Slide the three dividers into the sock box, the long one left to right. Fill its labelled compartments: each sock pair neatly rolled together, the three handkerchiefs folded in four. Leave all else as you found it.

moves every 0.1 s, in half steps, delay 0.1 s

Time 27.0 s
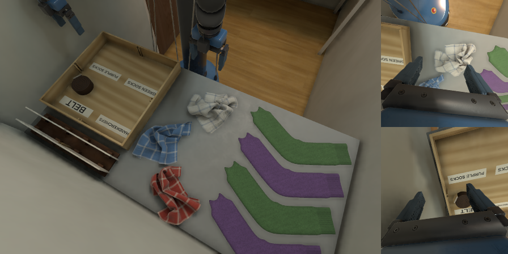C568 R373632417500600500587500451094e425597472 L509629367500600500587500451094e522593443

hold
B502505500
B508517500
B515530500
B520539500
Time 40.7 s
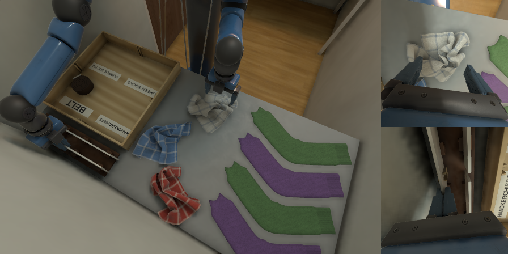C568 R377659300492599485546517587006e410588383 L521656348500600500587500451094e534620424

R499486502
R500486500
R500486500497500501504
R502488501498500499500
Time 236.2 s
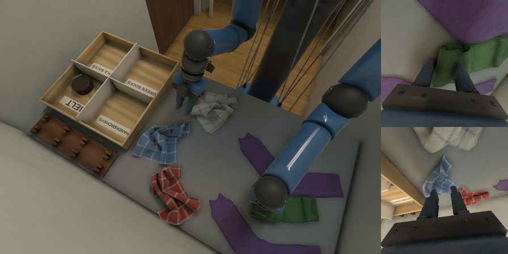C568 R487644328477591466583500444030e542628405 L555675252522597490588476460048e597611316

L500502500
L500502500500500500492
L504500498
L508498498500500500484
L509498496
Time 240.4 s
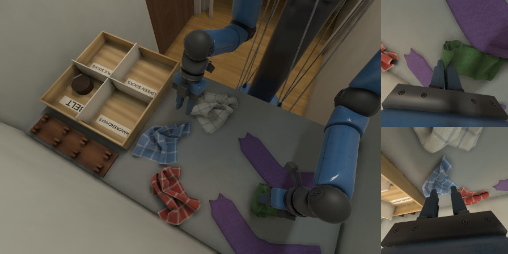C568 R487644328477591466583500444030e542628405 L553663255468594507592533481010e613619319

L524502498505496524500
L525504496505496524500
L527506497503498523500
L525508496503498523500
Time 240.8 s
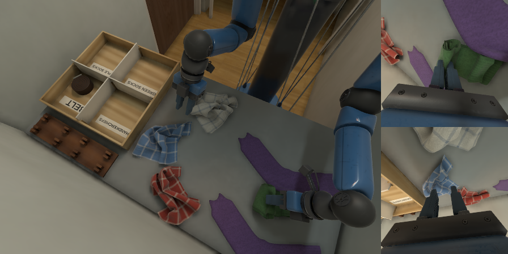C568 R487644328477591466583500444030e542628405 L558664254452587509586549484010e620621322

L523512497504496521500
L521512496503498518500
L520516498503500515500
L515522497503500515500
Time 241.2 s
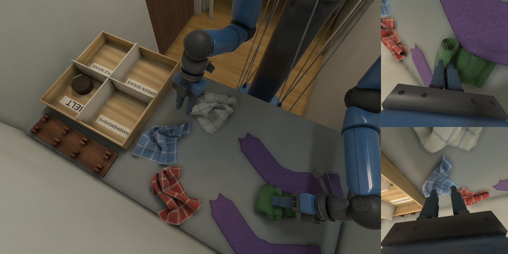C568 R487644328477591466583500444030e542628405 L563667254440579510578561486010e624623323

L513522498502500513500
L510514499500500507500
hold
hold
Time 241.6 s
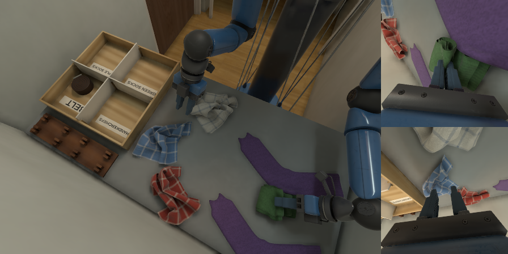C568 R487644328477591466583500444030e542628405 L565670253435575511574566487010e626623324

hold
hold
L500500500502500501510
L500502500
hold
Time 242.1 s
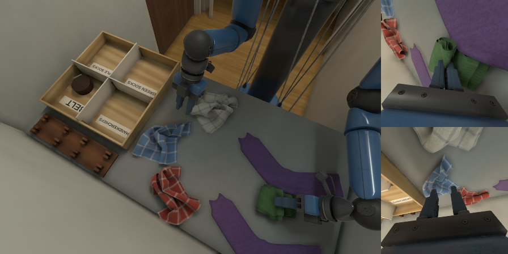C568 R487644328477591466583500444030e542628405 L565670253435575511574566487010e626623323

L500500500501498498516
L500498500
L502498501499500497506
L503496499499500495500
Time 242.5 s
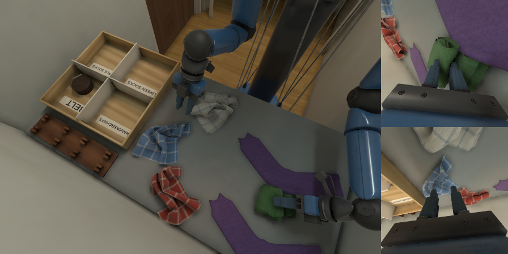C568 R487644328477591466583500444030e542628405 L565670253436576511575565488031e625623324

L505494499499500495500
L508494498498500492500
L513492498498500487504
L513488498498500487500
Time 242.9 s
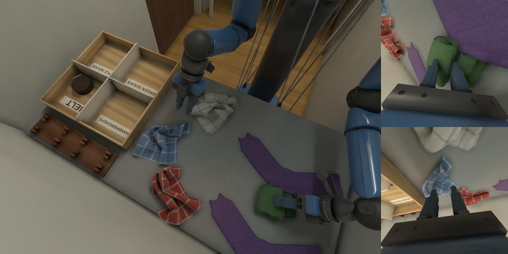C568 R487644328477591466583500444030e542628405 L567669253441580510579559487035e625623324

L513488498498500487504
L510486499497502485500
L505482499497504482504
L503480499496504479500
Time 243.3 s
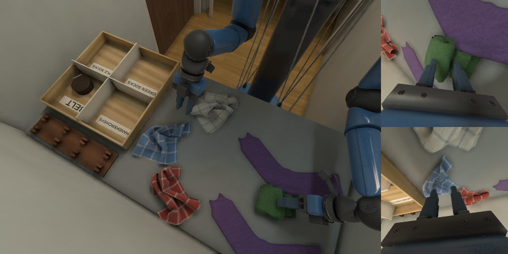C568 R487644328477591466583500444030e542628405 L569665253451587509585550485043e624622323

L500478500496504479504
L497474501498506480500
L497472501498506483500
L497482501497502489500
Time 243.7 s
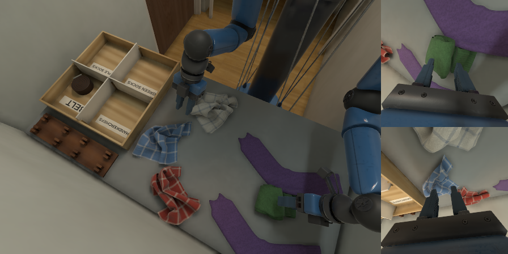C568 R487644328477591466583500444030e542628405 L569660253465593508591536480047e620621320

hold
hold
hold
L485502505497504489500
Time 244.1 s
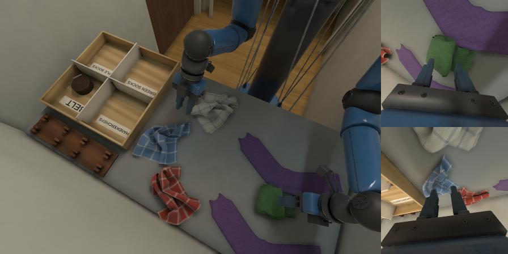C568 R487644328477591466583500444030e542628405 L569659253467594507592534480047e620621320

L470504512492510477503
L463504516493512473500
L466506515493510473504
L472506512490510473500
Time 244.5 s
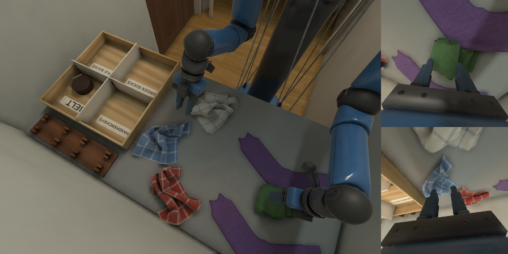C568 R487644328477591466583500444030e542628405 L561661256485599504595515472051e612619319

L478508510490510473500
L482510508492510474500
L484510507492510474500
L490512506490510473503
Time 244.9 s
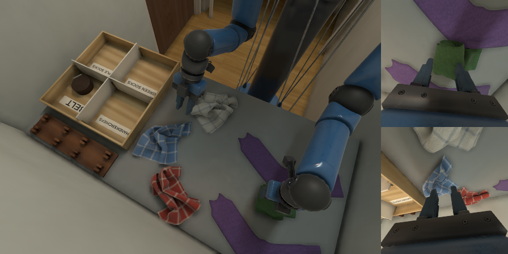C568 R487644328477591466583500444030e542628405 L557663258506600498593494464051e605616319

L495512501492510474500
L499514502496506484500
L499518502497502494500
L500526500498500496500
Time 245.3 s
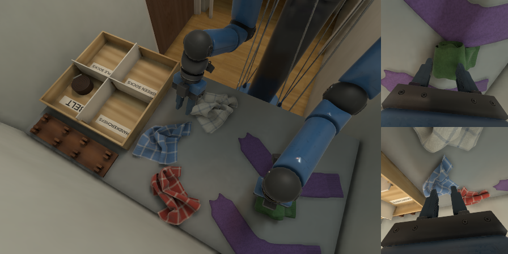C568 R487644328477591466583500444030e542628405 L556666258518598492590480460054e601615320

L500532500
L500534500498500499500
L499534502498500499500
L499522502
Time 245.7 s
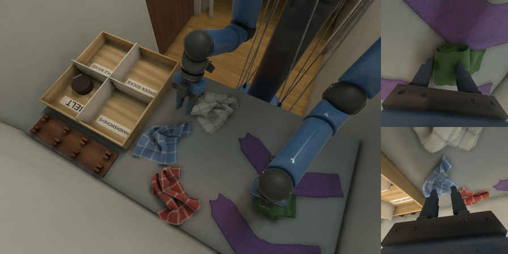C568 R487644328477591466583500444030e542628405 L556674258520598491589478461054e601615320

hold
L500500500500500500500
hold
L500502500
hold
L502502501500500500492
L503502499
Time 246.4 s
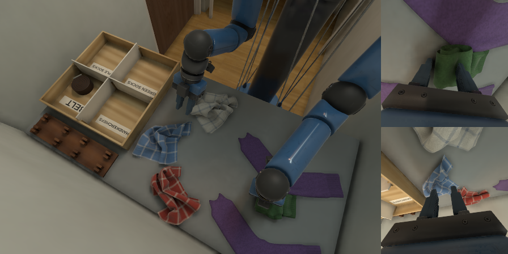C568 R487644328477591466583500444030e542628405 L556675258521597491589477461054e600615320

L506500497502500501484
L509500496
L508500498500500500490
L508500498500500500490
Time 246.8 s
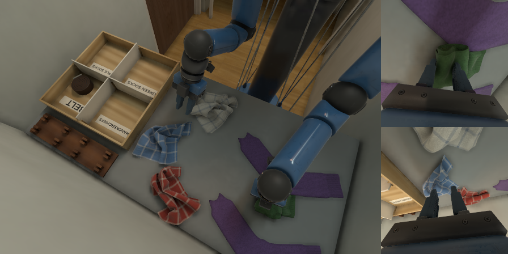C568 R487644328477591466583500444030e542628405 L558674257521597491589478461032e601615320

L508502498502500501491
L509502496
L509502496500500500490
L509502496
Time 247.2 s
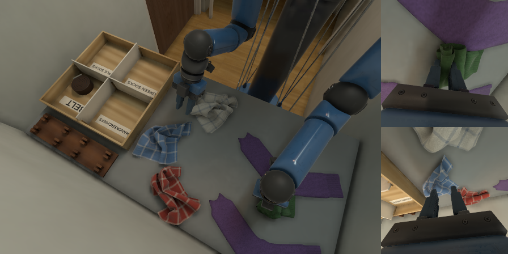C568 R487644328477591466583500444030e542628405 L559674257520598491589478461017e602615320

L509502496500500500492
L512500495500500500492
L512500495500500500493
L508502498501500498493
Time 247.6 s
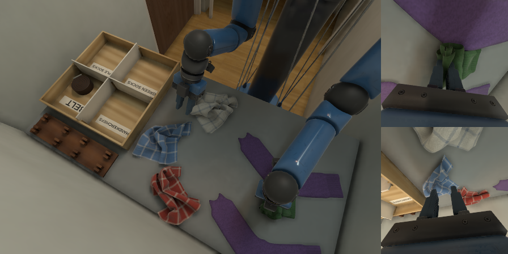C568 R487644328477591466583500444030e542628405 L561673256520598491589478461013e603616320

L504504500501500498494
hold
hold
hold
hold
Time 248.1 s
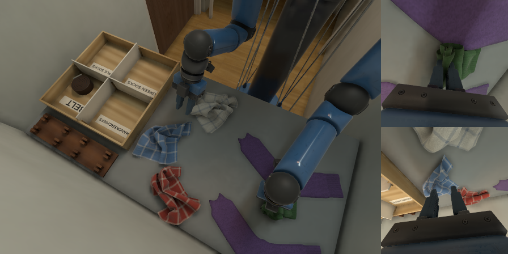C568 R487644328477591466583500444030e542628405 L562674256521597491589477461013e603616320

hold
L492492502502500504500
L484482504504500509500
L476480505504500509500
L473480507504500509500
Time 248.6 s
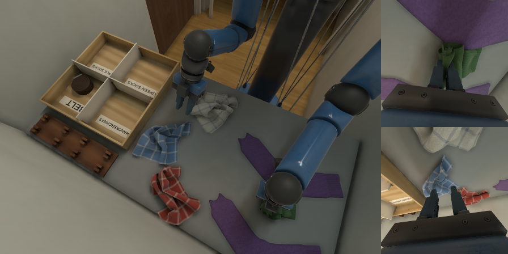C568 R487644328477591466583500444030e542628405 L558671256516598493590483460013e603615319

L468482511504500509500
L466486515504500509500
L463488516504498509500
L460488516506498510500
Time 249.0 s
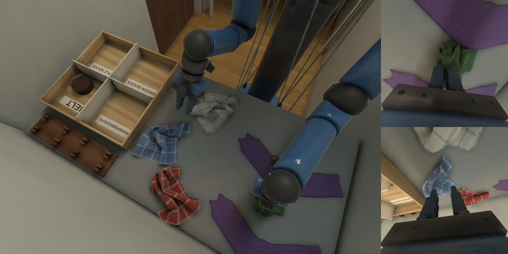C568 R487644328477591466583500444030e542628405 L551667259509599496591490460013e601614319

L461490519506500510500
L463490520503500511500
L463490520503500511500
L466490519505500512500
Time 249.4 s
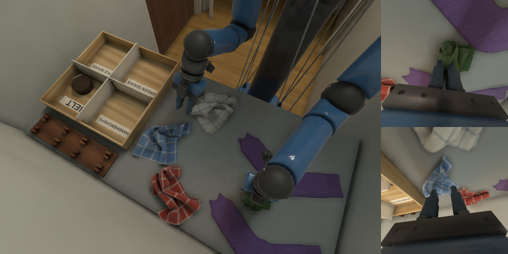C568 R487644328477591466583500444030e542628405 L543665263502600499592498460013e599614320

L467492520506500513500
L467492520506500513500
L470492520505500512500
L473492519504500509500
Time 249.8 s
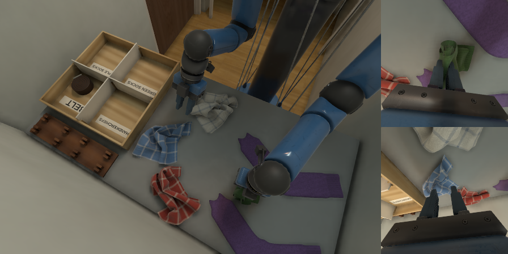C568 R487644328477591466583500444030e542628405 L535664268493600503592508460013e598614320

L483496513503500506500
hold
hold
hold
hold
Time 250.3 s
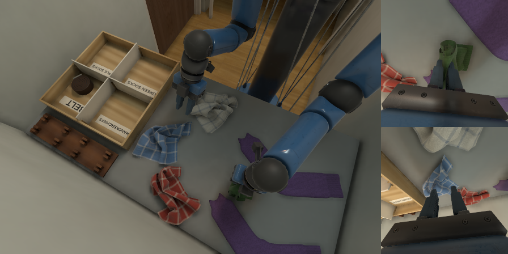C568 R487644328477591466583500444030e542628405 L533663269490599505591511461013e598614321

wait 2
L506498497504500509500
L513496494508500518500
L517496494509498524500
L517498494509498524500
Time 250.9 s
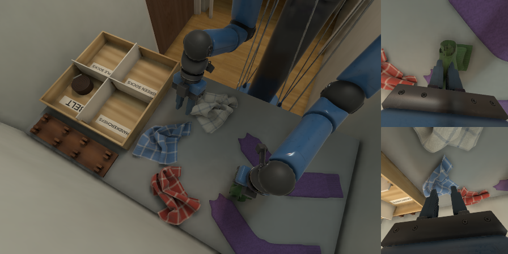C568 R487644328477591466583500444030e542628405 L535663269481598508590520461013e602616321

L516498493510498522500
L516498493509500521500
L517500494509500521500
L517502494509498521500
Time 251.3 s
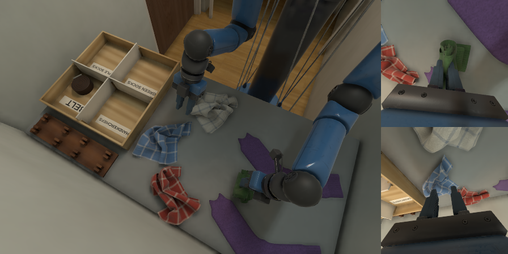C568 R487644328477591466583500444030e542628405 L539663267465593515585538464012e609618321

L520504493509498521500
L520508493510498519500
L517510494508498518500
L515512495507498520500
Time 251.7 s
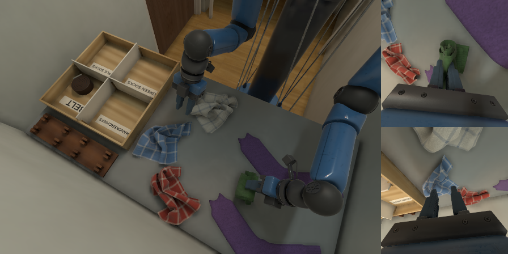C568 R487644328477591466583500444030e542628405 L543664266451585520579553468012e614620321

L515514495506498517500
L512516495505500515500
L509518496505500512500
L508520498505500512500
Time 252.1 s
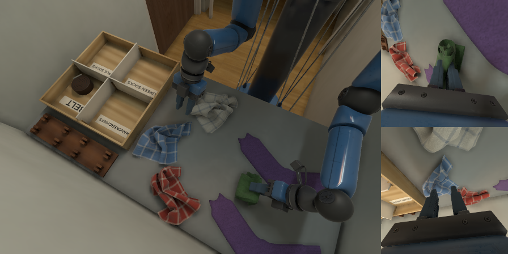C568 R487644328477591466583500444030e542628405 L546667264441577523572563471012e618621322

L505512499
hold
hold
hold
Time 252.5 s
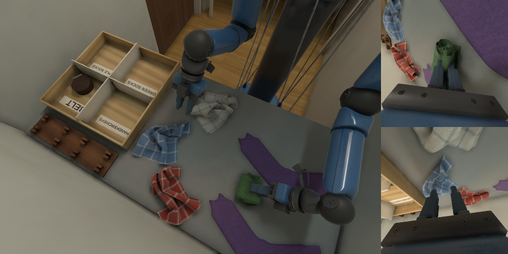C568 R487644328477591466583500444030e542628405 L547669264438575524569566472012e618621321

hold
hold
L499502502
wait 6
L498500499502500501508
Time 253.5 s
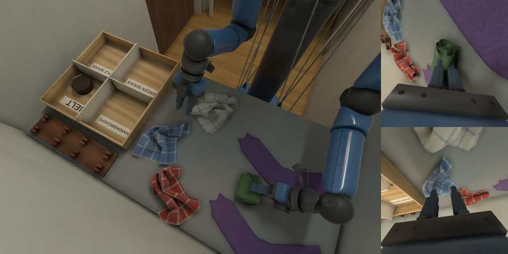C568 R487644328477591466583500444030e542628405 L546670264438575524569566472012e618621322

L498502499502500501510
hold
L501500498500500500514
L503498499
